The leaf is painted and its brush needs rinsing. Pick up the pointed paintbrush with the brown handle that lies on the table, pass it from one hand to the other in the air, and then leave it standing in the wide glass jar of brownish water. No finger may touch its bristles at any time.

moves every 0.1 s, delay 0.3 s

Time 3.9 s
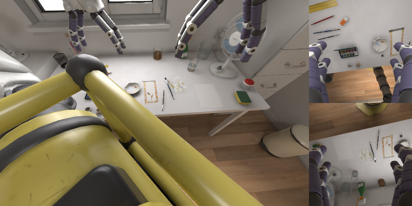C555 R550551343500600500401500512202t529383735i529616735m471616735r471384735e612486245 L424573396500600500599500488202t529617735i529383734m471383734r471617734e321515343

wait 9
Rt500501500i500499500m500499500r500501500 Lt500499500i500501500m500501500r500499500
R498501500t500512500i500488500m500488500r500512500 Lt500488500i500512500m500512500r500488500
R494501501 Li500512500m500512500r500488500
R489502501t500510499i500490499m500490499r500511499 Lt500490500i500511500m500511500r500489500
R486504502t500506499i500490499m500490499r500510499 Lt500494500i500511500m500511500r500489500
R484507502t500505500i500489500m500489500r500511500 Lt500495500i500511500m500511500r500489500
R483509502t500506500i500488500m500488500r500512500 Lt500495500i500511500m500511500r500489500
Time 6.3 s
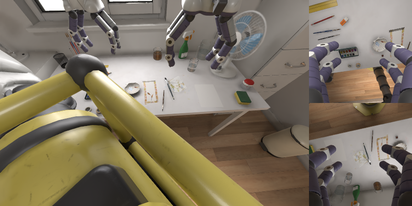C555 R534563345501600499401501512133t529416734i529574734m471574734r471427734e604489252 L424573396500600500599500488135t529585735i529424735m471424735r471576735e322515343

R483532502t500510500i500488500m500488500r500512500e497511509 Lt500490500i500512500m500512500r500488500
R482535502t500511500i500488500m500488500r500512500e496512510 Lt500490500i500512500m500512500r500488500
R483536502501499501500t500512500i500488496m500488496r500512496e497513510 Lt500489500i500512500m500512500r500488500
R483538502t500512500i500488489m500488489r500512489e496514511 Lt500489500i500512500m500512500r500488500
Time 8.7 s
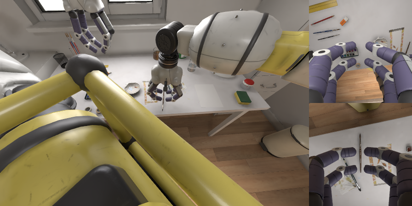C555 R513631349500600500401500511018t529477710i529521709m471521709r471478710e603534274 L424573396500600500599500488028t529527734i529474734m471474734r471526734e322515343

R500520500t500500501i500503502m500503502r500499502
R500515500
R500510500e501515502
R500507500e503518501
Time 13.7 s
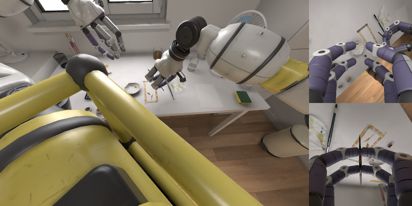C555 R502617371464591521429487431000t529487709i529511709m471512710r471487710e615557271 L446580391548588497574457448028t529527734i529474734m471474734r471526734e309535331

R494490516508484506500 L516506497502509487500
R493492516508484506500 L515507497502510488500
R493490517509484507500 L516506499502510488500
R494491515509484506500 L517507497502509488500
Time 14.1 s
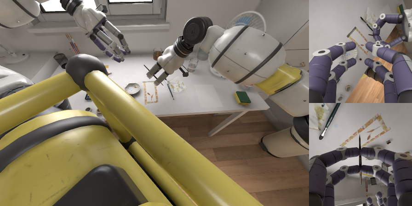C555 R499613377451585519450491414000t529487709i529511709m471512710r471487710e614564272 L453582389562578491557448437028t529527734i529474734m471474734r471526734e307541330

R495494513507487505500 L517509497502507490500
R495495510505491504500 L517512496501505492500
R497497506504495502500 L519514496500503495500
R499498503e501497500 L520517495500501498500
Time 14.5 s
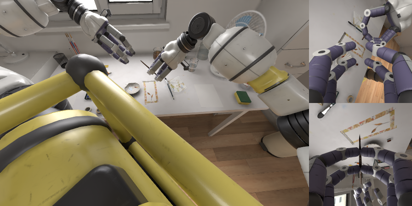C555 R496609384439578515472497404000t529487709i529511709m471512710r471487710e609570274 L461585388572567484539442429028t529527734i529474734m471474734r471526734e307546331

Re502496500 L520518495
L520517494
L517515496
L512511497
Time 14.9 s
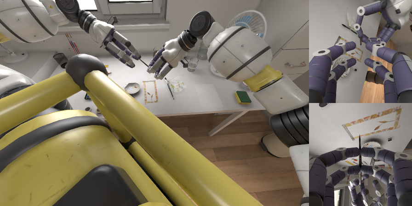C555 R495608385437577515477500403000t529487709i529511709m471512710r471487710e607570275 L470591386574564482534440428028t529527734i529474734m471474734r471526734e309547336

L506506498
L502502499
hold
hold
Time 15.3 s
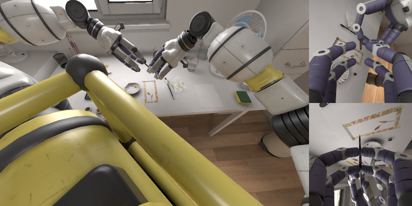C555 R495608385437577515477500403000t529487709i529511709m471512710r471487710e607571274 L475596384574564482534440428028t529527734i529474734m471474734r471526734e311547340

Lt500496500i500505500m500505500r500495500
Rr500504498
Lt500496500i500505500m500505500r500495500
Lt500496500i500505500m500505500r500495500
Lt500496500i500505500m500505500r500495500
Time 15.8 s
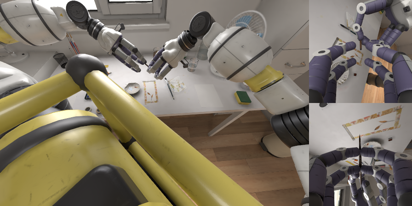C555 R495608385437577515477500403000t529487709i529511709m471512710r471487710e607571275 L475596384574564482535440428024t529525734i529476735m471476735r471524735e311547340

Lt500496500i500505500m500505500r500495500
Lt500496500i500505500m500505500r500495500
Lt500496500i500505500m500505500r500495500
Lt500496500i500505500m500505500r500495500
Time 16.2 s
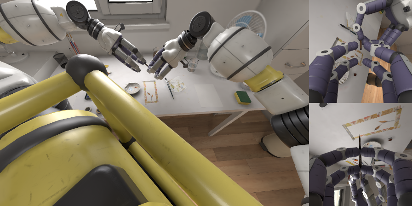C555 R495608385437577515477500403000t529487710i529511709m471512710r471487710e607571274 L475596384574564482535440428012t529520734i529482735m471482735r471518735e311547340

Lt500496500i500501500m500505500r500495500
Lt500499500i500503499m500502499r500498499
Lt500496498i500508496m500506497r500494497
Lt500493496i500514494m500511494r500489494
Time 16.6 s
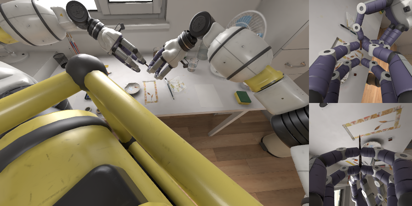C555 R495608385437577515477500403000t529487710i529511709m471512710r471487710e608571274 L475596384574564482535440428004t529515735i529486735m471488735r471512735e311547340

Lt500492496i500514494m500512494r500488494
Lt500492497m500512495r500488495
L500500500
hold
hold
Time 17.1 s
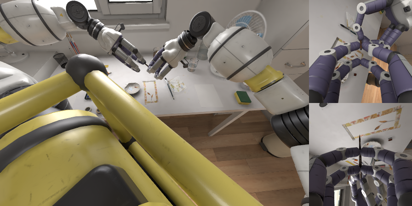C555 R495608385437576515477500403000t529487710i529511709m471512710r471487710e608571274 L475596384574564482535440428001t529514734i529488734m471490733r471510733e311547340

R501499500i500499500m500498499r500502499 L501499500
Rt500499500i500499500m500499500r500501500
R502498500t500498500i500502500m500502500r500498500 L502498500
R502498499t500495500i500505500m500505500r500495500
R504495499t500490500i500512500m500512500r500489500
R506492499t500479502i500523501m500522501r500478501
R512485498t500480509i500526513m500525513r500476513
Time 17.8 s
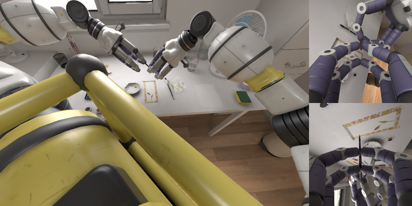C555 R496607385437577515477500403003t529485710i529513710m471514710r471485710e608570274 L476595384574564482535440428001t529514734i529488734m471490733r471510733e311547340

R519478496t500483512i500518512m500518512r500483512
R526469494i500509508r500492508 L502499504501499501500
R530462492t500493506i500502502e516480493 L504497510503498503500
R532460492t500498502e516475493 L508496520506495506500
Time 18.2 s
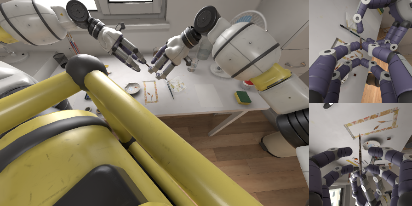C555 R501601384438577516476500403054t529461719i529541720m471541721r471459721e611568273 L476595384574564482534440428001t529514734i529488734m471490733r471510733e311547340

R531462493e514476493 L511495529508493509500
R524471495t500500499 L514494535510491511500
R516479496t500503497 L516492540512490512500
R507491497t500501499 L516492540512490512500
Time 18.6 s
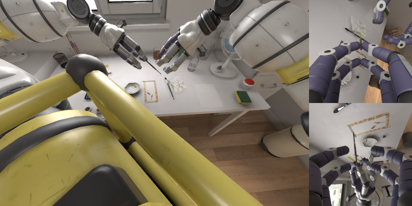C555 R513584381438577516476501403061t529456724i529543722m471543722r471458722e618558269 L478593392570571491543448426001t529514734i529488734m471490733r471510733e315547346

L516492542512490512500
L516493541512490512500
L516494540513489512500e546521549
L516493541513489512500e551521549
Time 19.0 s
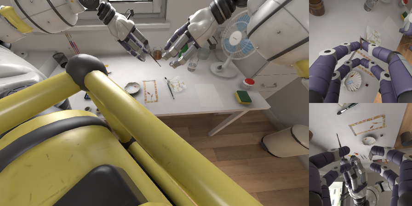C555 R518579380438577515477500403060t529457722i529543722m471543722r471458722e620555268 L484590410557581512560469427001t529514734i529488734m471490733r471510733e327552365

L517493541513489512500e556521547
L517495541513490513500e562520545
L517495541513490513500e562516540
L516494538512490512500e561512534
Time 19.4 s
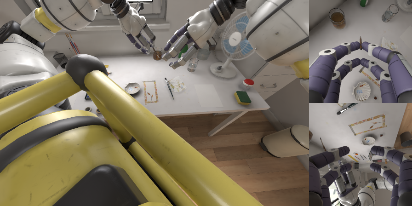C555 R518580380438577515477500403060t529457723i529543722m471543722r471458722e620556268 L489589428540586532573491433001t529514734i529488734m471490733r471510733e347561384

R500499500 L516494536512490511500e558509529
L513497528510492509500e544503520
L508498518508494507500e527501512
L503497508e515500506
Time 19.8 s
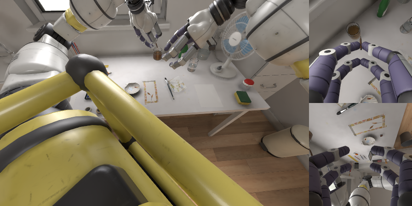C555 R518579380438577515477500403060t529457723i529543722m471543722r471458722e620556268 L495586445521585549581513443001t529514734i529488734m471490733r471510733e371566398

hold
hold
hold
hold
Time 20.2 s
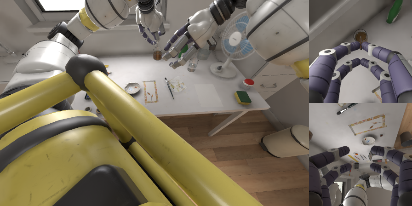C555 R518579380438577515477500403060t529457723i529543722m471543722r471458722e620556268 L497585450513582555583521449001t529514734i529488734m471490733r471510733e379566401

hold
L499502501
R500500500
hold
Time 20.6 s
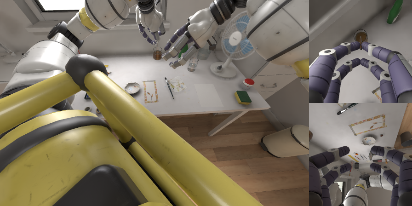C555 R518579380437577515477500403060t529457723i529543722m471543722r471458722e620556268 L497585450513582556583521449001t529514734i529488734m471490733r471510733e379566401

hold
hold
L499503503
L499508507
L499517511t500491496
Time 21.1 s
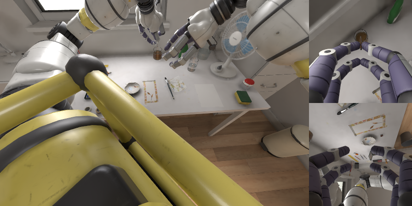C555 R518579380437577515477500403060t529457723i529543722m471543722r471458722e620556268 L497585450513582556583521449001t529514734i529488734m471490733r471510733e378566401

L500523512
L501529512
L502531511
L503531510
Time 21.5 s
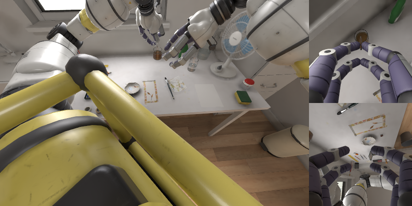C555 R518579380437577515477500403060t529457723i529543722m471543722r471458722e620556268 L496590453513582556583522449001t529514734i529488734m471490733r471510733e377568400

L503529509
L502525507
L501521506
L501515504
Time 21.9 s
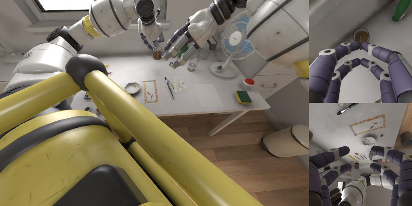C555 R518579380437577515477500403060t529457723i529543722m471543722r471458722e620556268 L497603458513582555583522449001t529514734i529488734m471490733r471510733e375572399

L501512504
L501508503
L500506501
L500503500
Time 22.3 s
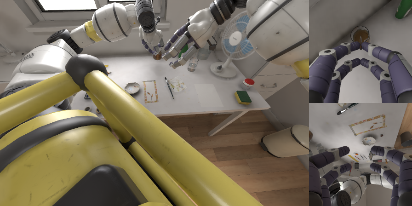C555 R518579380437577515477500403060t529457723i529543722m471543722r471458722e620556268 L498611460513582556583522449001t529514734i529488734m471490733r471510733e374574399

hold
hold
hold
hold
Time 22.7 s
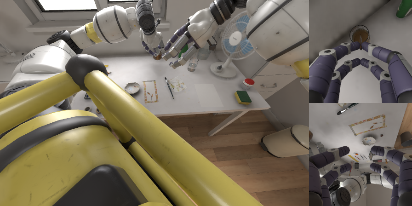C555 R518579380437577515477500403060t529457723i529543722m471543722r471458722e620556268 L498613461513582556583522449001t529514734i529488734m471490733r471510733e374574398

hold
L500499500
hold
L500499500
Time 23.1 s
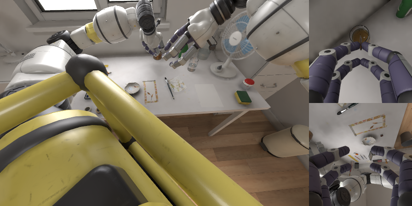C555 R518579380437577515477500403060t529457723i529543722m471543722r471458722e620556268 L498613461513582556583521449001t529514734i529488734m471490733r471510733e374574398

hold
hold
hold
L500499499t500496498i500506498m500506498r500494498
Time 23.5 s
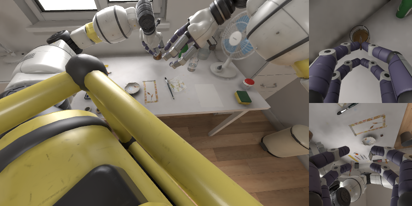C555 R518579380437577515477500403060t529457723i529543722m471543722r471458722e620556268 L498613461513582556583521449001t529514734i529488734m471490733r471510733e374574398

L500498499t500499500i500501500m500501500r500499500
L499497498t500502500i500498500m500498500r500502500
L499497498t500504500i500496500m500496500r500504500
L499496497t500511500i500489500m500488500r500512500
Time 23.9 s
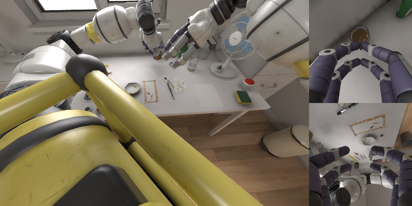C555 R518579380437577515477500403060t529457723i529543722m471543722r471458722e620556268 L498612460513582556583521449002t529515734i529487734m471489734r471511734e374574398

L499494495t500522500i500477499m500477500r500523500
L498488491t500523500i500475500m500474501r500526501
L497481487t500515500m500481500r500519500
L496472483m500490500r500510500
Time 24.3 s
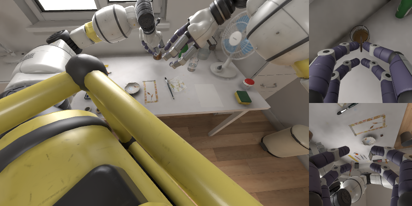C555 R518579380437576515477500403060t529457723i529543722m471543722r471458722e620556268 L498611459513582556583521449019t529523734i529479735m471481734r471519734e374573398

L495468479
L495466477
L496468479
L497476484
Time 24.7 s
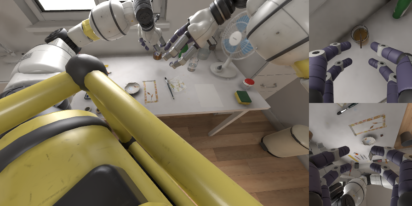C555 R518579380437576515477500403060t529457723i529543722m471543722r471458722e620556268 L496602453514582556583521449059t529543734i529458735m471458734r471542734e373570398

L498485489
L499493495
hold
hold
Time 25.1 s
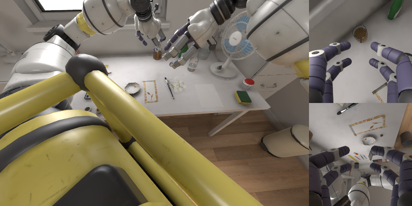C555 R518579380437576515477500403060t529457723i529543722m471543722r471458722e620556268 L494590445514582556583521449060t529543734i529458735m471458734r471542734e374568399

L500500500
hold
hold
hold
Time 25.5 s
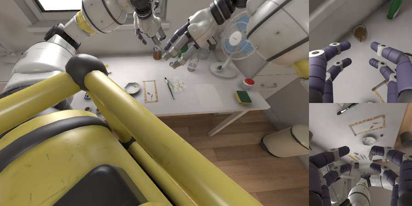C555 R518579380437577515477500403060t529457723i529543722m471543722r471458722e620556268 L494589445513582556583521449060t529543734i529458735m471458734r471542734e375568399

hold
hold
hold
hold
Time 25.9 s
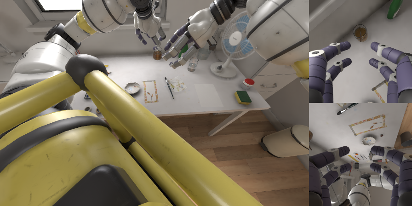C555 R518579380437577515477500403060t529457723i529543722m471543722r471458722e620556268 L494589445513582556583521449060t529543734i529458735m471458734r471542734e375568399

hold
hold
hold
hold
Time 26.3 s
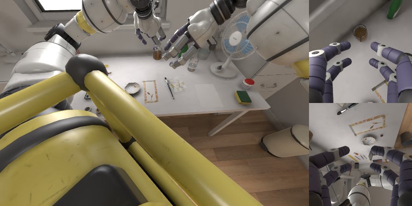C555 R518579380437577515477500403060t529457723i529543722m471543722r471458722e620556268 L494589445513582556583521449060t529543734i529458735m471458734r471542734e375568399

hold
hold
hold
hold
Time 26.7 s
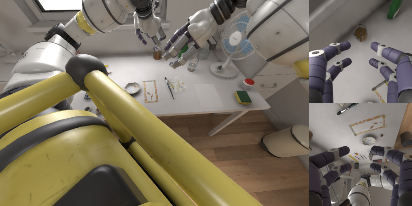C555 R518579380437577515477500403060t529457723i529543722m471543722r471458722e620556268 L494589445513582556583521449060t529543734i529458735m471458734r471542734e375568399

done
